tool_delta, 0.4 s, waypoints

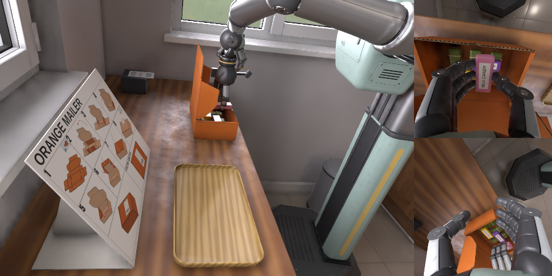R 143 360 1206, -1 100 1, 91 1 -42, 47, tips 0 -33 145, 23 32 147, 0 32 147, -23 32 146. L 108 430 971, 1 100 1, 13 0 -99, 27, tips 0 25 145, 23 -21 146, 0 -20 147, -23 -19 147. Base. Camera 1336, 6 52 85, 99 -12 0

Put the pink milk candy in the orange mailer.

R500500500500500500501t500500500i500500500m500500500r500501500 L478478542501499500486t500487496i500506498m500508498r500507498 B500500500
